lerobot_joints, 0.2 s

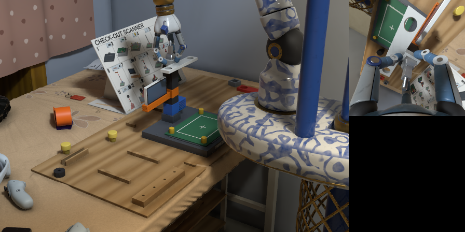R joints 16 25 10 101 -5 62 -2, 476 -63 258, -15 1 -99, 99 -4 -15, 32, tips 0 -19 144, 24 12 146, -24 12 146. Torso joints 570. Base. Camera -429 1369 829, 48 -77 -42, -85 -53 -1
{"j1.pos": 16.1, "j2.pos": 25.4, "j3.pos": 9.9, "j4.pos": 101.4, "j5.pos": -5.2, "j6.pos": 62.2, "j7.pos": -1.6, "grip.pos": 23, "thumb_x.pos": 0.0, "thumb_y.pos": -19.1, "thumb_z.pos": 144.4, "index_x.pos": 23.8, "index_y.pos": 11.7, "index_z.pos": 146.1, "middle_x.pos": -24.2, "middle_y.pos": 12.0, "middle_z.pos": 145.9, "t1.pos": 570.1, "forward.pos": 0.0, "left.pos": 0.0, "turn_left.pos": 0.0}

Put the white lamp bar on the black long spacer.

{"j1.pos": 16.0, "j2.pos": 25.7, "j3.pos": 9.9, "j4.pos": 101.5, "j5.pos": -5.3, "j6.pos": 61.7, "j7.pos": -1.6, "grip.pos": 12, "thumb_x.pos": 0.0, "thumb_y.pos": -9.8, "thumb_z.pos": 140.0, "index_x.pos": 1.9, "index_y.pos": 3.9, "index_z.pos": 136.0, "middle_x.pos": -1.4, "middle_y.pos": 4.7, "middle_z.pos": 135.9, "t1.pos": 570.2, "forward.pos": 0.2, "left.pos": 0.0, "turn_left.pos": 0.0}
